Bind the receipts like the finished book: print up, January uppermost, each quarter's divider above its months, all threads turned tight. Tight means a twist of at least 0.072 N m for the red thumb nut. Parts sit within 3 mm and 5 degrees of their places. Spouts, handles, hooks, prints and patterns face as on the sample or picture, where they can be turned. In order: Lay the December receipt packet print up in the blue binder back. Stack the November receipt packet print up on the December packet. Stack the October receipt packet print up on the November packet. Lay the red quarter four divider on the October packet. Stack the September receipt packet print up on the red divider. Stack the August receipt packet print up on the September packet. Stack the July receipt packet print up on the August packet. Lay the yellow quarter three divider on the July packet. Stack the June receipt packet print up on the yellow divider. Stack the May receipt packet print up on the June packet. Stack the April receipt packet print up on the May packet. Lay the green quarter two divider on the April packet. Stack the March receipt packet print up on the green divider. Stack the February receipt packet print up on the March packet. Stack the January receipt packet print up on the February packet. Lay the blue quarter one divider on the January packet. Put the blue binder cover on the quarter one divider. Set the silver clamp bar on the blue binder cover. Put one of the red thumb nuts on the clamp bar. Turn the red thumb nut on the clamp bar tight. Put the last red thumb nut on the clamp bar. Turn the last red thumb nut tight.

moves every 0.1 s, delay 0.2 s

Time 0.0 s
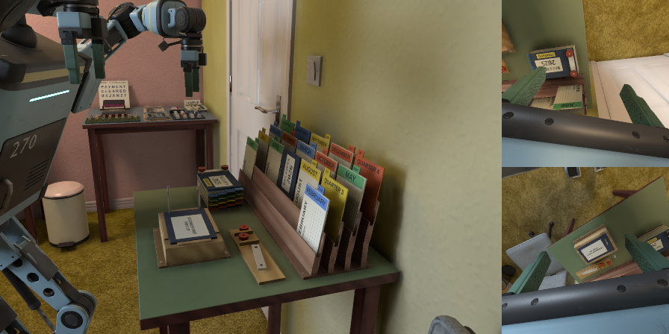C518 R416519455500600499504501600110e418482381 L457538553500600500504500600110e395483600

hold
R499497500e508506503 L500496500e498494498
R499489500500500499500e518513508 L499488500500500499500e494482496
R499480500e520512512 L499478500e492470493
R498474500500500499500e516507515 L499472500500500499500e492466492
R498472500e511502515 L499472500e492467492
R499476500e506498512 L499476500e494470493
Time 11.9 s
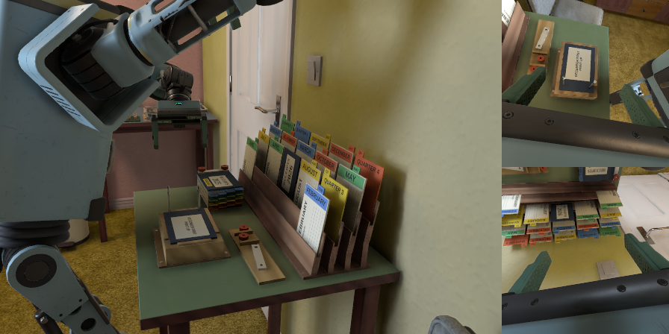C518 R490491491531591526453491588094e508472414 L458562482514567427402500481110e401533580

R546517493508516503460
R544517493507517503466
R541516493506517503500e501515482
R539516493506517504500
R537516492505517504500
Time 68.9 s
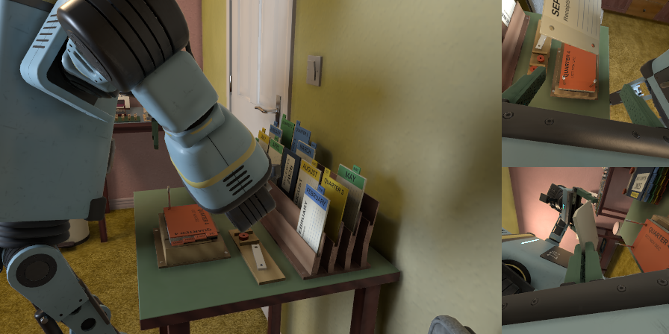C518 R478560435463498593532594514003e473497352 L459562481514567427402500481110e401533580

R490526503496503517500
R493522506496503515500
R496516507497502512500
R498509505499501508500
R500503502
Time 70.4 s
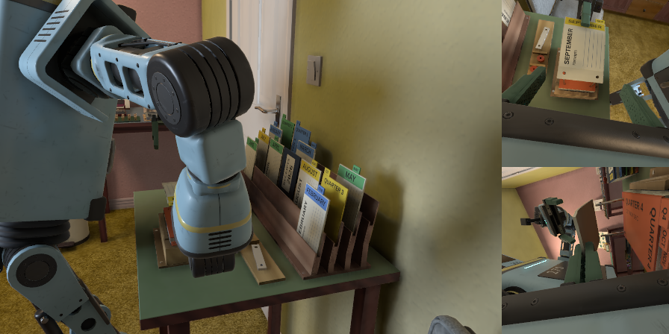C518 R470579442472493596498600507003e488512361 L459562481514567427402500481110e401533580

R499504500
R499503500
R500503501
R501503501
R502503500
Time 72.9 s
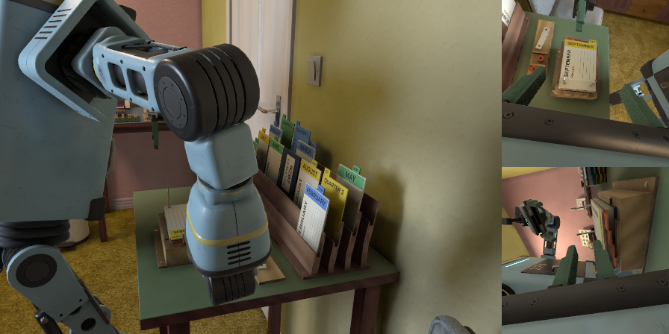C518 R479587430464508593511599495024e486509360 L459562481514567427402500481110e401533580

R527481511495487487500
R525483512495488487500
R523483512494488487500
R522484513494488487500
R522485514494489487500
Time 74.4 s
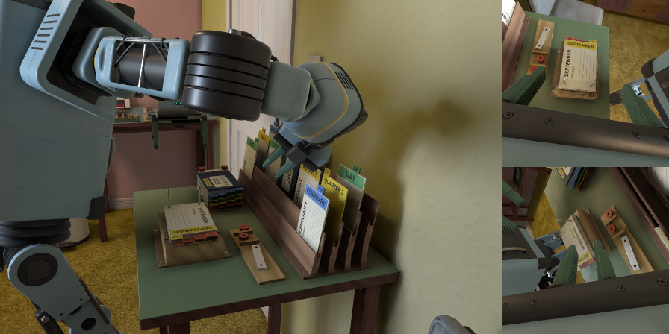C518 R515564449447573542580560498024e496510369 L459562481514567427402500481110e401532580

R517493512493490486500
R517494512493490486500
R517494512493490486500
R517494513493490486500
R516496512493490486500
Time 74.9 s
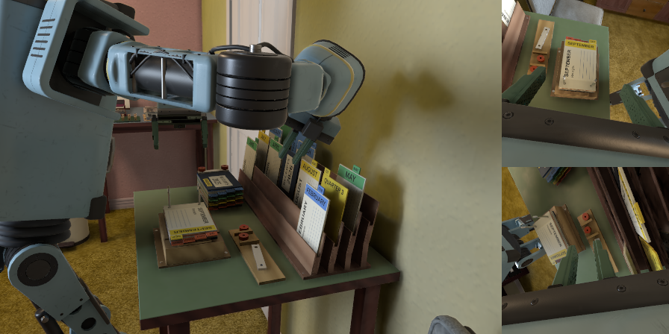C518 R525560456463590522593537508024e504514379 L459562481514567427402500481110e401532580

R516497512493490486500
R516498512493490485500
R517500513493490485500
R517507512494492487500
R517517512496494490500
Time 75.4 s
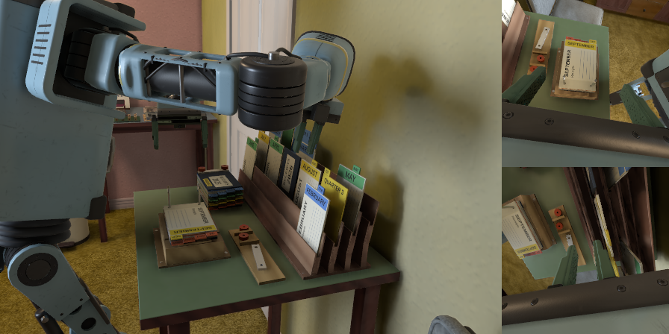C518 R534559463486599504596513523024e510516392 L459562481514567427402500481110e401532580

R512525508497496493500
R504528503
R498525500
R497519499
R498512499
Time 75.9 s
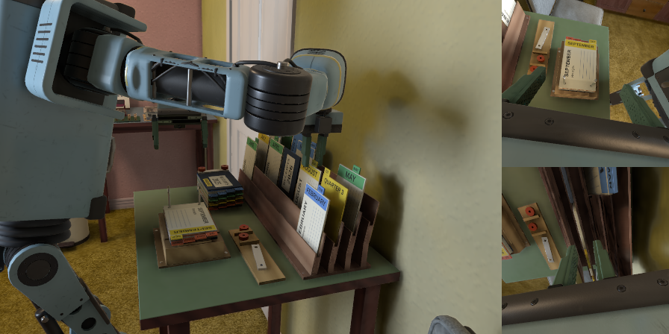C518 R539571466497600499596504529024e511520396 L459562481514567427402500481110e401532580

hold
hold
hold
R500500500500500500476
hold
hold
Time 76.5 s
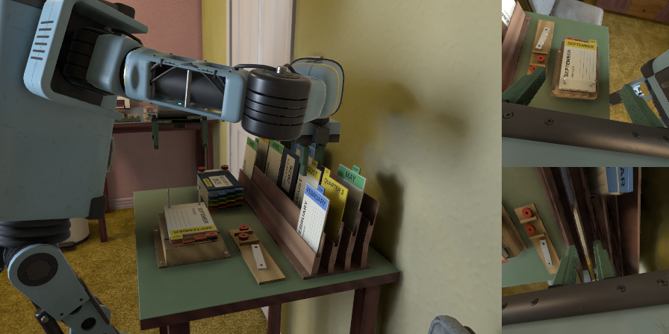C518 R539574466497600499596503529024e511520396 L459562481514567427402500481110e401532580

hold
R500494500
R500483500
R499470500
R498459499
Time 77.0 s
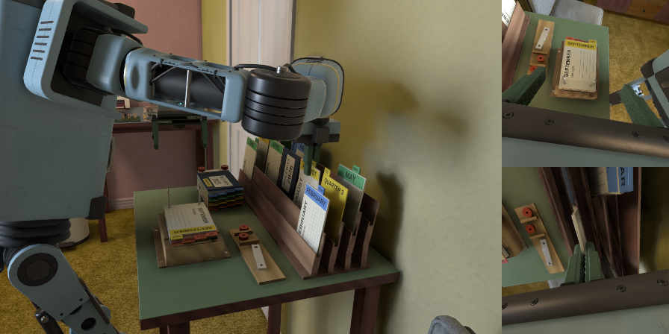C518 R538572466497600499596504529003e511520396 L459562481514567427402500481110e401532580

R495458497502501503500
R490463495505503508500
R488471494507505512500
R490479495509506515500
R491486495510507516500
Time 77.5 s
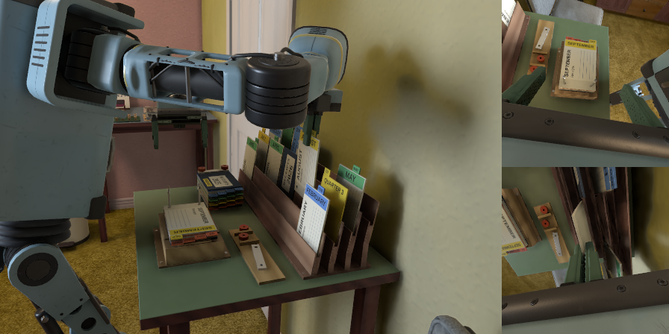C518 R535552464490599504596509526003e511514393 L459562482514567427402500481110e401532580

R490489495510507515500
R489490494510507514500
R488491493510507515500
R488492493509507515500
R487494492509507515500
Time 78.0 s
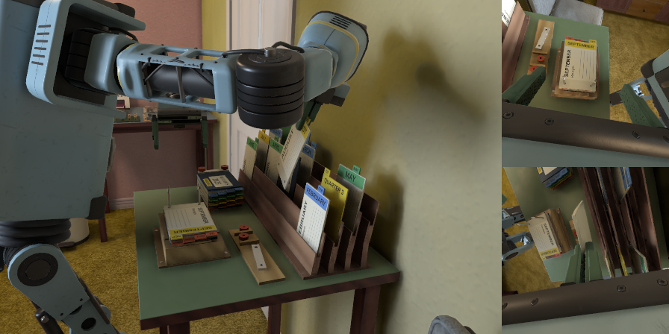C518 R529545461465590526593532517003e507513385 L459562481514567427402500481110e401532580

R486495492509507515500
R485497491509507515500
R485498491509507515500
R484500491509508515500
R483501491509508515500
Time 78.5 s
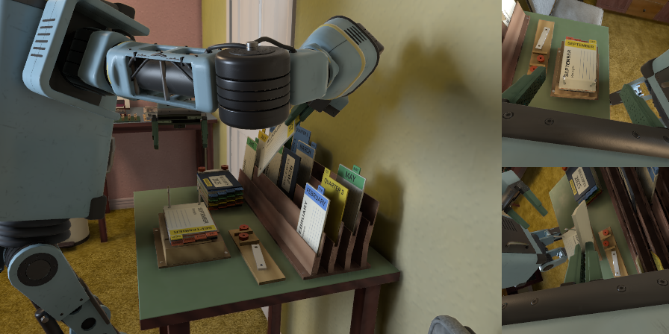C518 R522542457446571546583555513003e500511374 L459562481514567427402500481110e401532580

R483503490508508515500
R483504489508508515500e483492482
R482505489508508515500
R481507490508508515500
R481506489508508514500
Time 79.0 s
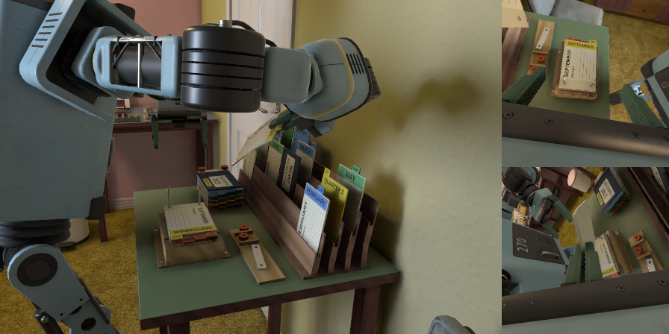C518 R512544452438545565566574511003e490506363 L459563481514567427402499480110e402534581

R480511489507508515500
R479511489506509516500
R478513489506509516500
R477515489505509515500e489498492
R476517488505509515500e492500494
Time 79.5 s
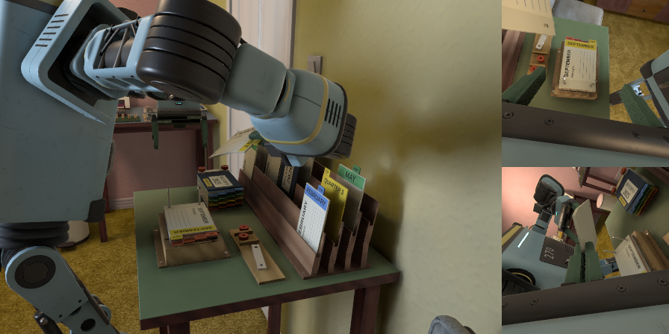C518 R501548446442517580544589513003e483500358 L459562481514567427402500481110e402533581

R475519488504509515500
R472524488502509516500
R470526489501509516500
R468530491499509516500
R467534493496509515500
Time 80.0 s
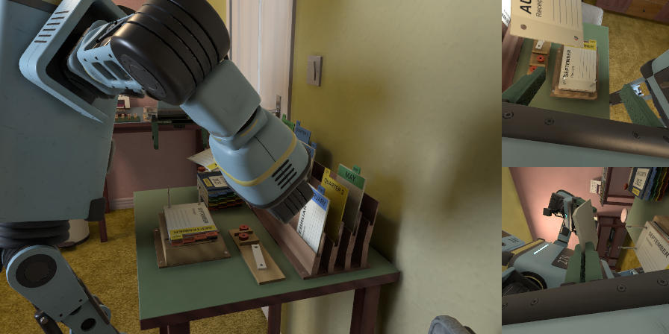C518 R487559439457495590519597514003e481500357 L459562481514567427402500481110e401533580

R471532497495507512500
R480524501496504508500
R489514502497502504500
hold
hold
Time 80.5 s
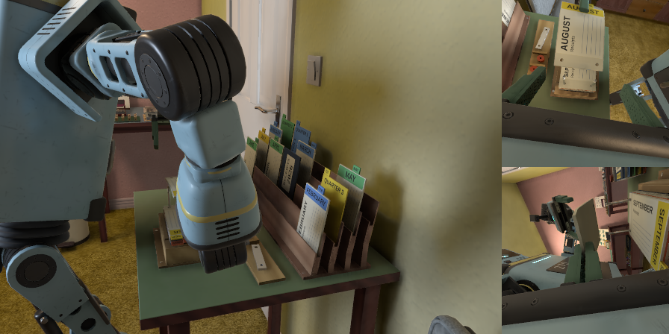C518 R472574438471492595498600508003e485507359 L459562481514567427402500481110e401533580

hold
R498504504
R495507508500501500500
R495508510
R496508509
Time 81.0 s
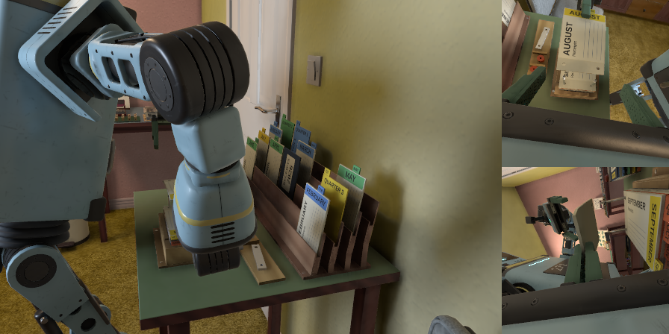C518 R471576439471493595498600507003e487508360 L459562481514567427402500481110e401533580

R498508506
R499507502
R499505500
R499503499
R500503500
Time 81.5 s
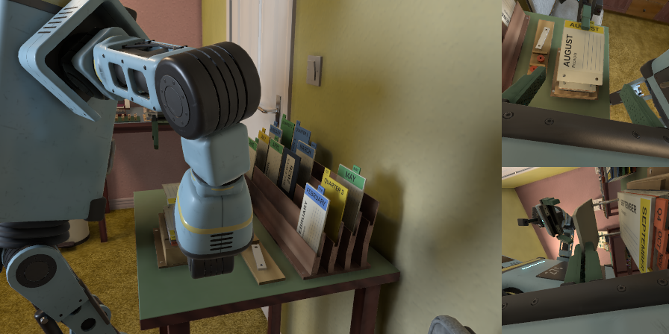C518 R470580442472493596498600507003e489512363 L459562481514567427402500481110e401533580

R501503501
R502502501
R502502500
R501503498
R500505498
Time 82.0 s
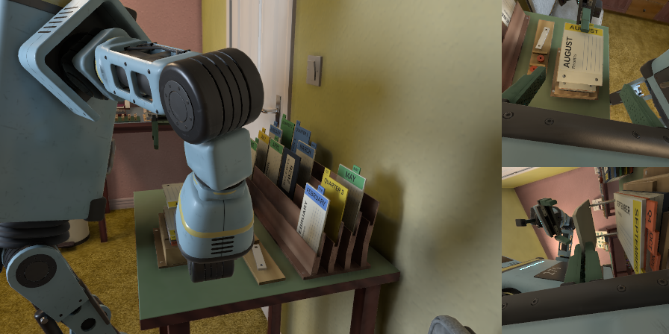C518 R470582442472493596498600507003e490514363 L459562481514567427402500481110e401533580

R499509499
R499512500
R499508500
hold
hold
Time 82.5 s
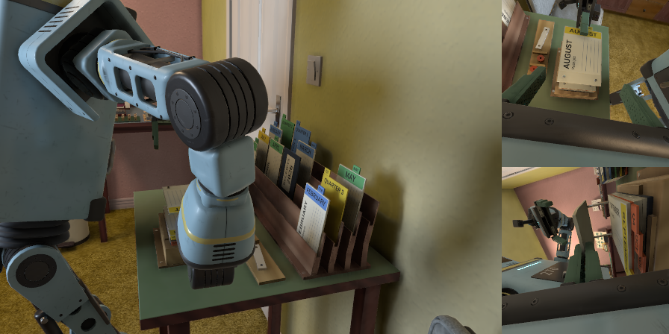C518 R470586442472493596498600507003e492517365 L459562481514567427402500481110e401533580

R500504500495500498521
R501509499492500497500
R503512493494500498500
R505514485
R506510478
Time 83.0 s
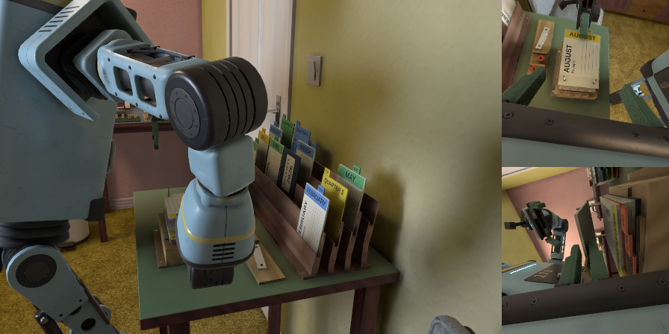C518 R470588441472501596501600500024e491516364 L459562481514567427402500481110e401533580

R508501477500499499500
R512488489498496495500
R516477506497492490500
R517474522496489487500
R517477532495489486500
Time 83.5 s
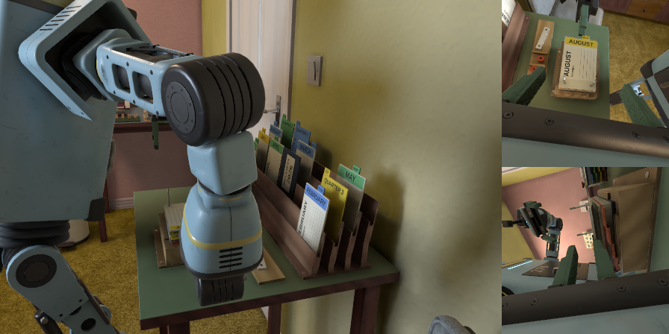C518 R475588433468505595506600497024e488510361 L459562481514567427402500481110e401533580

R516480537496489486500
R515481538496489486500
R515483539496490485500
R515484539496490485500
R515484540495490486500
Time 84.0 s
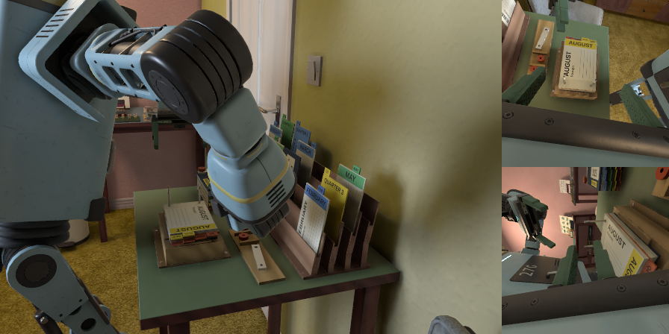C518 R484577451452524585534594493024e487506361 L459562481514567427402500481110e401533580

R514485539495491486500
R513486539496490485500
R513487538495490485500
R513487538495491485500
R513488539495491485500e525512534
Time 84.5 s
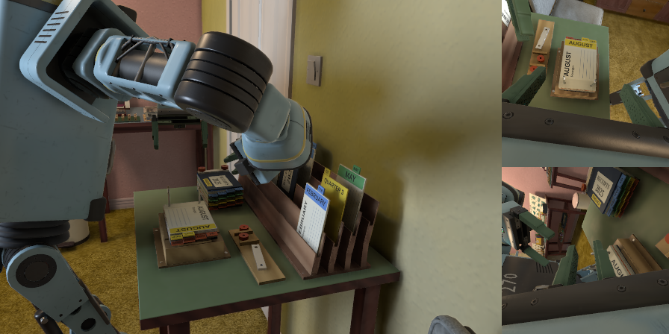C518 R492569473446545571560580495024e497514370 L459562481514567427402500481110e401533580

R513490538495491485500
R513489538495491484500
R512491538495492485500
R512491538496492485500
R511492538495492484500
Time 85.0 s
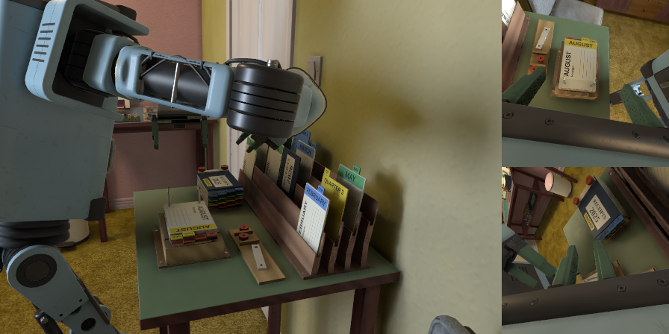C518 R499562495452567557581558500024e510519392 L459562481514567427402500481110e401533580

R511492538495492484500
R511493538495492484500
R511494538496492484500
R511494538496492483500
R510496537495492483500
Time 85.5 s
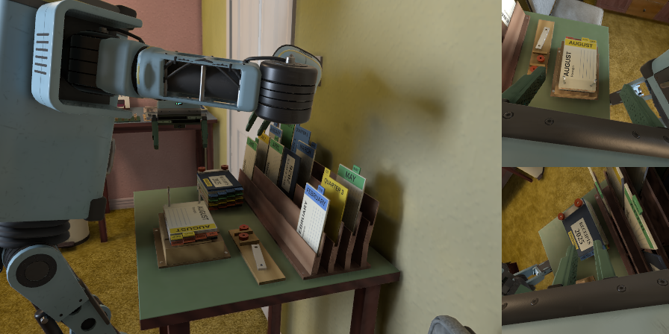C518 R506558516466584543594532510024e517516419 L459562481514567427402500481110e401533580

R510498537495493484500e498485547
R510500537496493484500
R510502538496493483500
R508507537496493484500
R505517530498495488500
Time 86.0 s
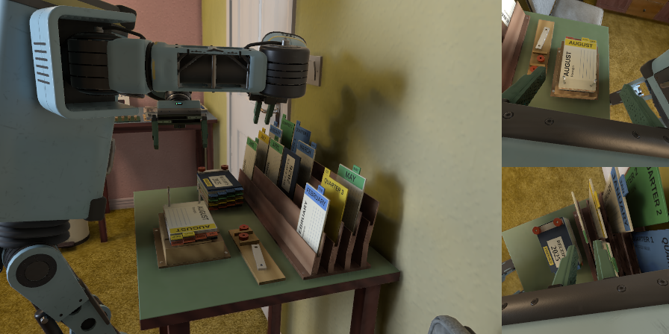C518 R512557537489594531597504523024e515509446 L459562481514567427402500481110e401533580

R502527522499498493500
R499531511500499497500
R497528502
R497522498
R497515499
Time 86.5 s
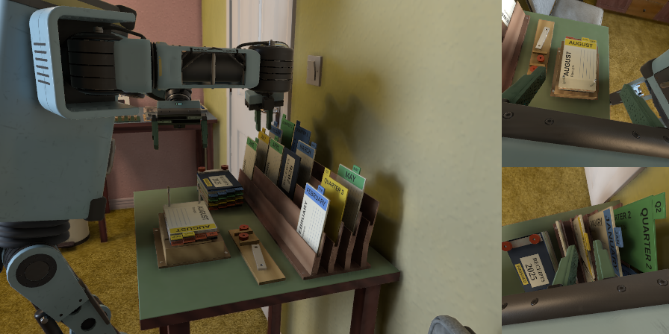C518 R514569549502596527595490530024e512514457 L459562482514567427402500481110e401533580

R498508500
hold
hold
R500500499500500500476
hold
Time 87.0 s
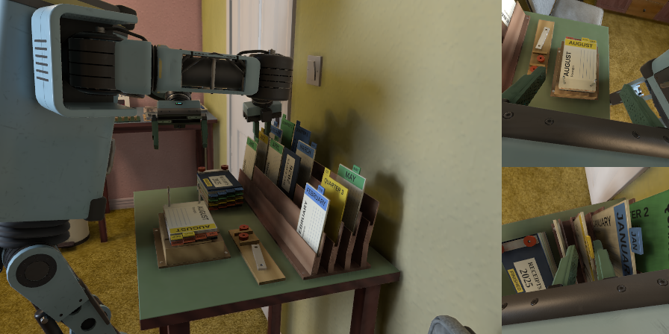C518 R513574549502596528595489530024e512516457 L459562481514567427402500481110e401533580

hold
hold
R500498500
R500489500
R500477501
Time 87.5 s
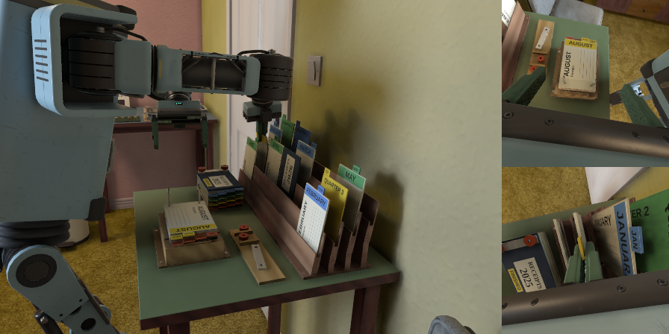C518 R513574548502596528595489530003e512516457 L459562481514567427402500481110e401533580

R501465502
R501458503501500501500
R503454504505501505500
R504452505509501510500
R505455500511501512500
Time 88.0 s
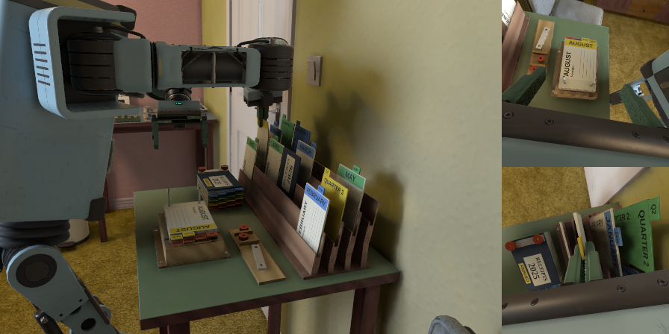C518 R513557549500595530595490529003e512508456 L459562481514567427402500481110e401533580

R504457494513502513500
R503462484513503513500e510498467
R502467474512503514500e510501459
R499474465512503514500
R498483460511503514500
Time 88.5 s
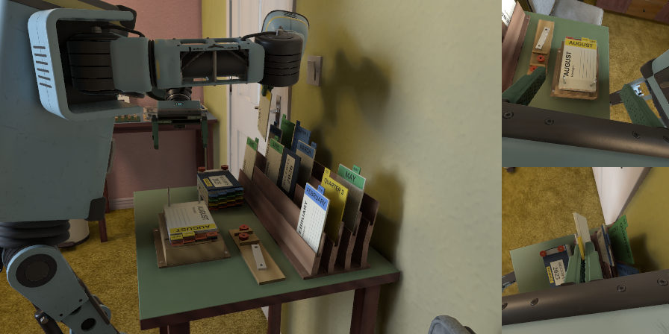C518 R515534545481584551597507525003e516506441 L459562482514567427402500480110e401533580

R497492456511504515500
R495498455510504515500
R494503453510504515500
R494506454509505515500
R493509454509506515500
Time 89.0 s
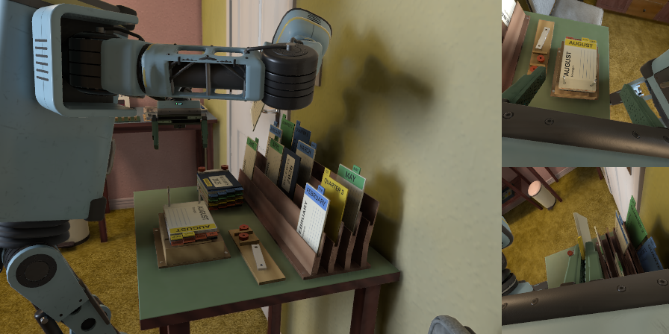C518 R513528522466564569594528521003e516515409 L459562481514567427402500481110e401533580

R492511455508506515500
R492513455508506516500
R491515456507506516500
R490517456506506516500
R490517457506506516500
